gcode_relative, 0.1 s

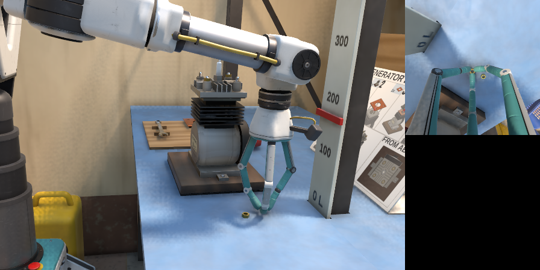R 659 -401 779, 0 0 -100, -96 -29 0, 8, tips 0 -11 199, 9 5 198, -9 5 198. Camera 443 -1052 1121, 13 95 -29, 99 -12 5

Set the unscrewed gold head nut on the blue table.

G91 G1 X-0.2 Y-0.2 Z-0.7 A0.0 B0.0 C0.0 S0.0
M100 (thumb) 0.0 -4.1 1.0
M100 (index) 5.5 2.5 2.0
M100 (middle) -5.5 3.0 2.0
